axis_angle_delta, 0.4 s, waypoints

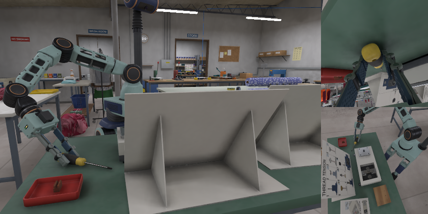R 304 -459 24, 61 35 -71, -49 87 0, 36. Base. Camera 960 -654 318, -71 68 -20, 69 72 0

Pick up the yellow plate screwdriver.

position: 0.0 0.1 -0.2; rotation: -0.20 -0.76 -0.62 0.2; gripper: 0.1
base: 0.0 0.0 0.0
